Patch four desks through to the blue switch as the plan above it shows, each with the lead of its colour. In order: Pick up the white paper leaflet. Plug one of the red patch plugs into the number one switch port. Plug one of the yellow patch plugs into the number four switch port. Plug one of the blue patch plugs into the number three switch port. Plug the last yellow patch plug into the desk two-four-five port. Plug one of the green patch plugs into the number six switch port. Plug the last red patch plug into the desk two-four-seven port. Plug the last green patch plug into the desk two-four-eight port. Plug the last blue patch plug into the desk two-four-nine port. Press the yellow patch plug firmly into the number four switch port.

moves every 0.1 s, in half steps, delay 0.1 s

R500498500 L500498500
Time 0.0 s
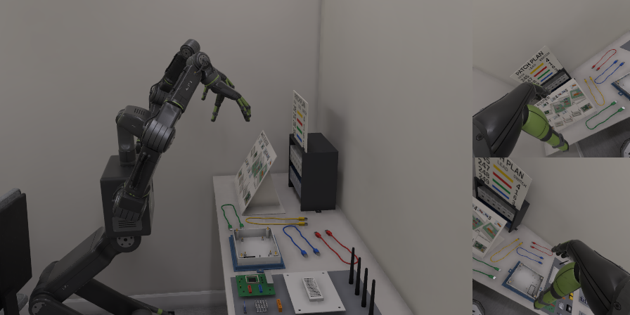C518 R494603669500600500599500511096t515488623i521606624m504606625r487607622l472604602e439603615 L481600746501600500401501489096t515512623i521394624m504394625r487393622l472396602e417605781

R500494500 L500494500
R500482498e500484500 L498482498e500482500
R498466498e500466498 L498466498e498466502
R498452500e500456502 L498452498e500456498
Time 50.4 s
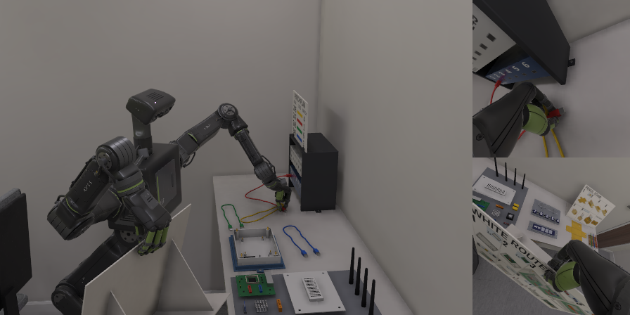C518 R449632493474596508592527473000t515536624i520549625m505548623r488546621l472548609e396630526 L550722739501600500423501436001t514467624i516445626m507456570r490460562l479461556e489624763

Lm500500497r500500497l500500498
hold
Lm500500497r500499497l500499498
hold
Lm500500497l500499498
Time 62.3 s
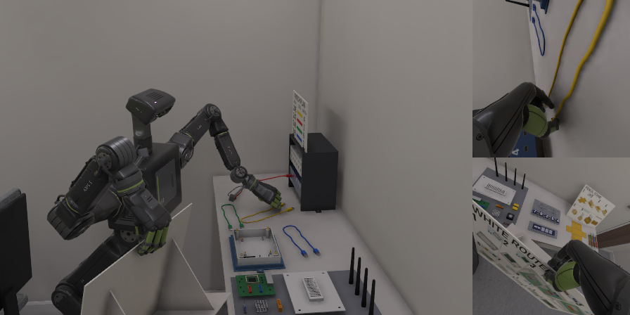C518 R449632494474596508592527473000t515536624i520549625m504549623r487546622l472548609e395630526 L543723745557571542441500581000t516463621i518445621m507456572r490460564l479460557e469628777

L517502520t498516504i497482505r500500502
L512504514t497518504i495479504r500500502
Lt499507501i496485502
Lt501500500i497490501
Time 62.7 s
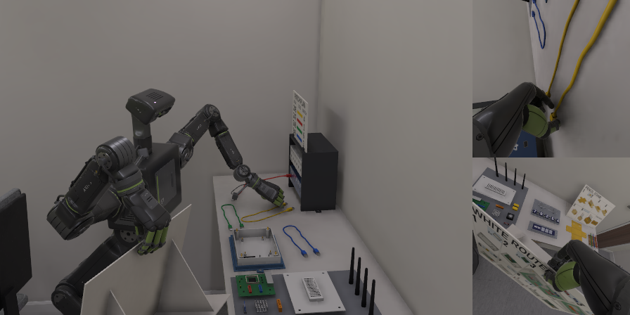C518 R449632494474596508593527473000t515536624i520549625m504549623r488546621l472548609e396630526 L546723748557571542441500580020t515478625i514429625m507456574r490460565l479461559e468628778

Lt501498500i499495501
L500500502t501497500i499499500
Lt502497500i500502500
Lt502497500i501504500
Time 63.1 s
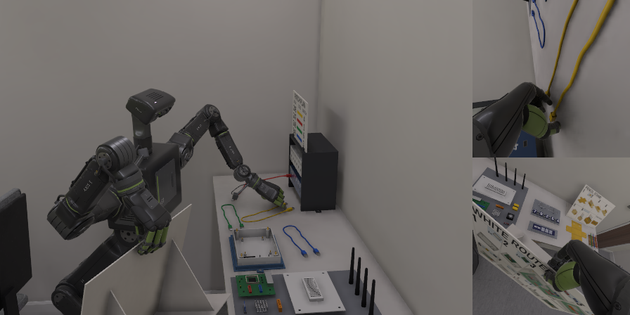C518 R449632494474596508593527473000t515536624i520549625m504549623r487546621l472548609e396630526 L546723748556571542440500580023t514477624i513422626m507456574r490460566l479461559e468628778

Li501505500
Li501506499
Lt502498500i501506499
L502500502i501506499
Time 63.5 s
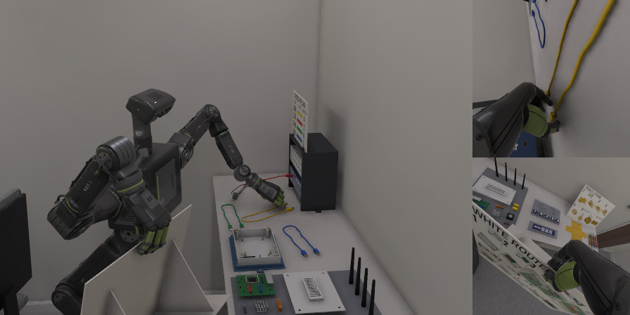C518 R449632494474596508592527473000t515536624i520549625m504549623r487546621l472548609e395630526 L546723748557571542441500580019t514476625i514426626m507456574r490460566l479461559e468628778

L505500503500502500500t503499499i501505499
L507500505500504500500
L507500507500504498500
L505502505498504498500t502500500i500499500
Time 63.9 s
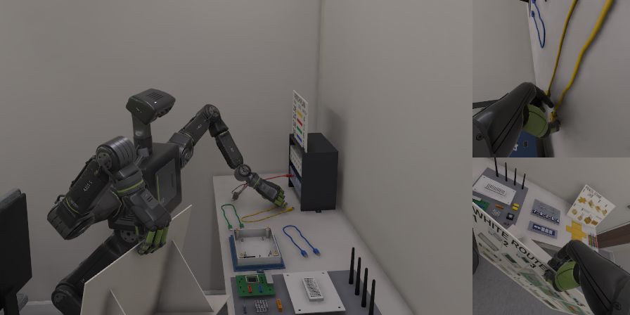C518 R449632494474596508592527473000t515536624i520549625m504549623r487546621l472548609e395630526 L547723749557571541442500581015t516475624i515432625m507456574r490460566l479461559e468629778

L503502504
Lt501501501
hold
hold
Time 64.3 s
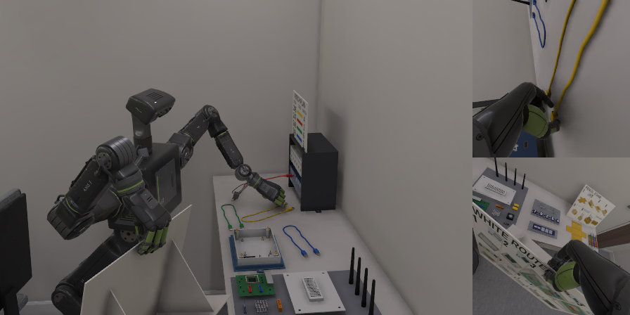C518 R449632494474596508592527473000t515536624i520549625m504549623r487546621l472548609e395630526 L547723749558571540443500582016t516474624i515431625m507456574r490460566l479461559e467629778

Lt501502501
Lt500496500i500503500
hold
Lt500495500i500503501
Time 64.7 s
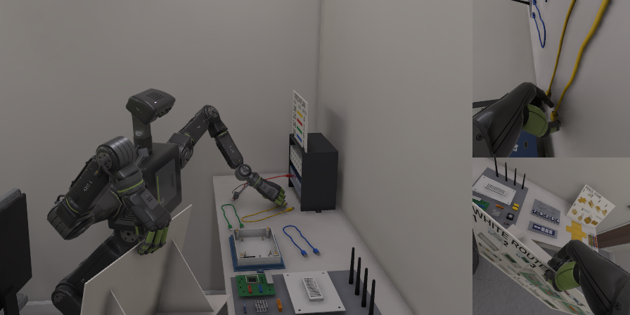C518 R449632494474596508592527473000t515536624i520549625m504549623r487546621l472548609e395630526 L547723749558571540443500582015t515474624i515432625m507456574r490460566l479461559e467629778

L502500502t501495500i500503500
Li500504500
Lt500495500i500506500
Lt500495500
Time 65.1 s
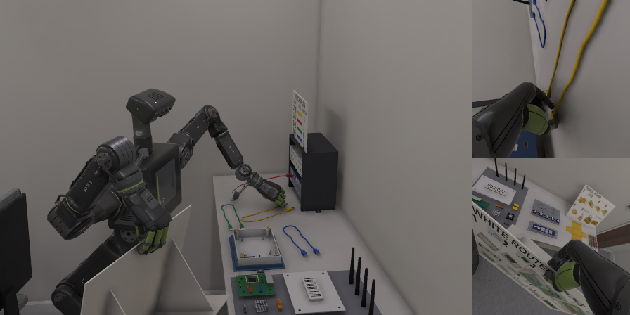C518 R449632494474596508592527473000t515536624i520549625m504549623r487546621l472548609e396630526 L548723749558571540443500582008t515469624i515435625m507456574r490460566l479461559e467629779

Lt501495500i501505500
Lt501495500i501507500
Lt501493498i501509498
Rr501497499 Lt502482493i503519492m500500497r500500498l500500498
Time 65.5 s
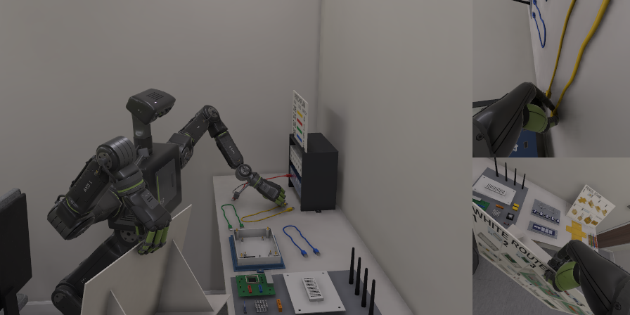C518 R449632494474596508592527473000t515536624i520549625m504549623r487546621l472548609e395630526 L548723749559571540443501582002t515465625i515439627m507456574r490460566l479461559e467629779

Lt504471486i506529485r500500497
Lt503475489i505525488m500500497l501500497
Lt502482493i503518493m500500497r500500497
Lt502481492i504520491m500500497r500500497l501499498
